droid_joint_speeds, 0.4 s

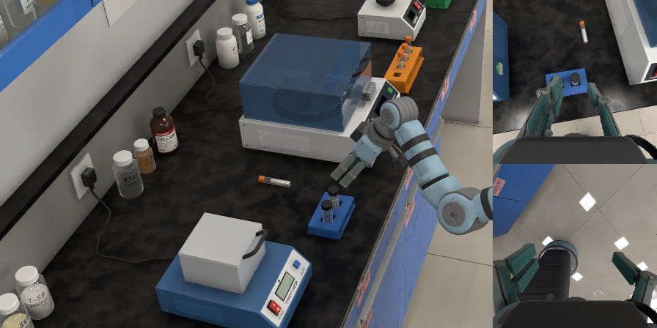R joints 68 0 46 0 -114 0, 552 -212 140, 0 0 -100, 0 -100 0, 120. L joints 40 35 86 16 -97 26, 523 481 146, 45 33 -83, 58 -81 0, 44. Torso joints 365. Camera -807 1111 1329, 76 -22 -61, -37 -92 -12

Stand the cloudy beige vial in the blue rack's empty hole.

[-0.01, 0.00, 0.02, 0.00, -0.01, 0.00, 0.00, 0.02, 0.02, 0.08, 0.02, -0.10, 0.01, 0.45, 0.000]
